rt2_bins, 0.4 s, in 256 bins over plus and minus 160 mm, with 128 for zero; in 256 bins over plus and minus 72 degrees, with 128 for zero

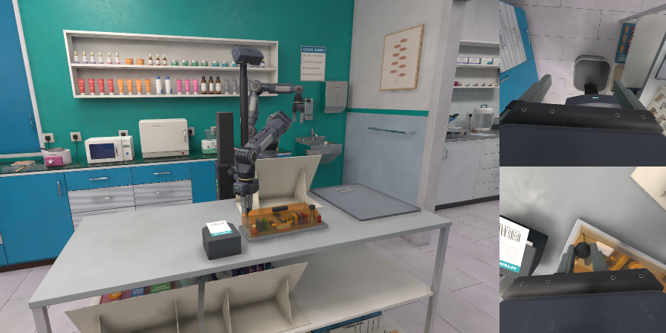R -208 -707 102, 0 0 -100, 81 59 0, 26. L 419 151 385, 0 0 -100, 0 -100 0, 110. Base. Camera -479 -1739 537, 26 94 -23, 96 -27 -1

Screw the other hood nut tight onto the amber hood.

0 128 128 129 128 128 144 159 128 128 128 128 128 128 0 128 128 128
